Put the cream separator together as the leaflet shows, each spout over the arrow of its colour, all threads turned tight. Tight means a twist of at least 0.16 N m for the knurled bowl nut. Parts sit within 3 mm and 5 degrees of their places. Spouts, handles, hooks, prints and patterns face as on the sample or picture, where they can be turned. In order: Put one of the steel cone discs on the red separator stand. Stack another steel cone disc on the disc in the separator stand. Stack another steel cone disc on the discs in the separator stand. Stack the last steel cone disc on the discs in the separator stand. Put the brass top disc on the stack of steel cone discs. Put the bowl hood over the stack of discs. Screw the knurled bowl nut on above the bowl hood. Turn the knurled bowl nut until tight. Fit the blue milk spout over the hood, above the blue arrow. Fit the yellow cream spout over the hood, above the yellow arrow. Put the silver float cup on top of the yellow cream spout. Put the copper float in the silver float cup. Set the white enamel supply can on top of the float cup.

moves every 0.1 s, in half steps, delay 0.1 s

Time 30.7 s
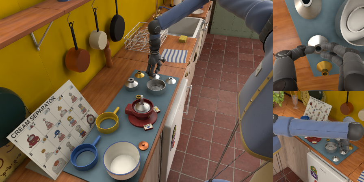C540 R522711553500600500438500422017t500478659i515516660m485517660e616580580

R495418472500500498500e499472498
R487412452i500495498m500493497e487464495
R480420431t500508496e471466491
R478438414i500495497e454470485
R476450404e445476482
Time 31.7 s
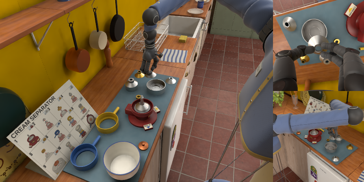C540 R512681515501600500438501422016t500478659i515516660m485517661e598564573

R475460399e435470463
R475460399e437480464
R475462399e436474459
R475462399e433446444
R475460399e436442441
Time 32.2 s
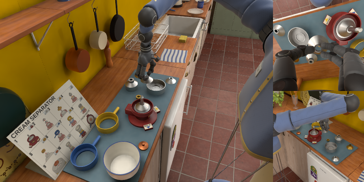C540 R505671489501600500438500422016t500478659i515516660m485517661e579553561

R476460397e438460443
R476462397e439476446
R475472401e439486446
R479500417e444504453
R487530437e450522467
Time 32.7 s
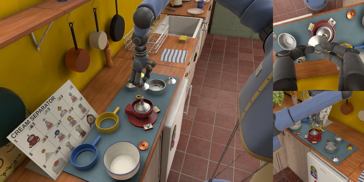C540 R498663462501600500438501422016t500478659i515516660m485517661e560541544

R493540461e467530484
R500534484e484526498
R503518497500500502500
hold
hold
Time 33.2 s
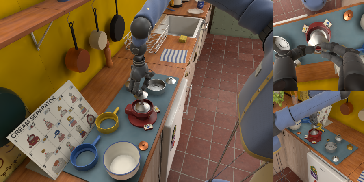C540 R497671456501600500438500422016t500478659i515516660m485517661e552545538

hold
R503508497
R505520495
R505526497
R503526497
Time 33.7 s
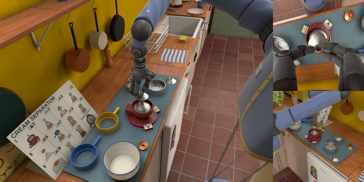C540 R497674456501600500438500422016t500478659i515516660m485517661e551547539

R503526497
R503526497
R501530496
R501534496e492524500
R501540496e492524500
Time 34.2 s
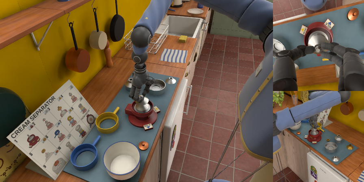C540 R497683456501600500438500422016t500478659i515516660m485517661e549553539

R501540496
R501530496
R500516498
Ri500496498
R503500497
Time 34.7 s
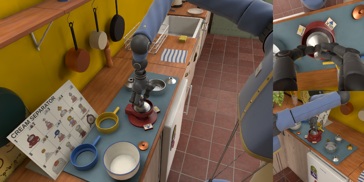C540 R497691456501600500438500422016t500478659i515516660m485517660e547558538

hold
hold
Rt500506497i500497499m500494497
R501500496t500502499i500499500m500498499
Rt500499500i500501500m500501500
R501496496t500498500i500502500m500502500
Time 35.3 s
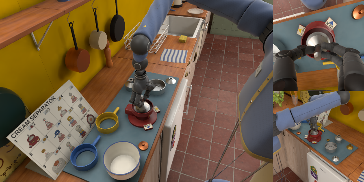C540 R497691456500600500438500422017t500478659i515516660m485517660e546558538

R502484499t500496500i500504500m500504500
R502466499t500495500i500506500m500506500
R502444499500500502500t500490500i500513500m500512500
R504428501t500493500e525454508
R514424518t500496500
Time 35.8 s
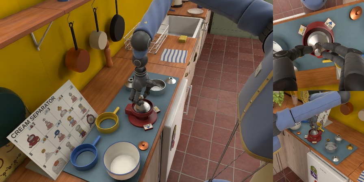C540 R497685456500600500438500422030t500471659i515523660m485524660e549555539

R529436540500502498500
R545468567
R556502584500502500500e582508570
R560518589t500501500e586518571
R560518589500502498500e587522567
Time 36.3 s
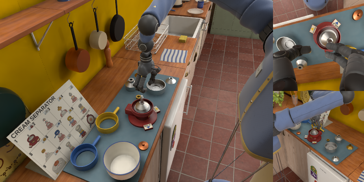C540 R506674470499600499437499422042t500467659i515531660m485531661e565548551

R559518587500504498500e588524561
R561518587
R561516587502504500500
R561518587e601530552
R560518589502504499500e600528545
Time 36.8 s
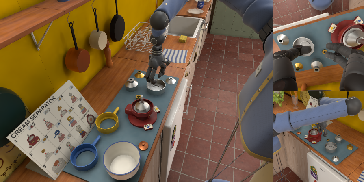C540 R521679492500600499435499424041t500468659i515531660m485531661e591555568

R560518589e605532542
R559516589502504499500e608534539
R560518589e613536536
R561518587e612538530
R561522587502502500500e612542523
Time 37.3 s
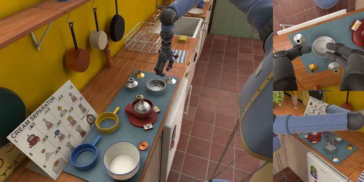C540 R538685519500600499433499426041t500468659i515531660m485531661e619563579

R556536582502504500500e600548519
R550552572e578546511
R537568552
R521572530
R510560511
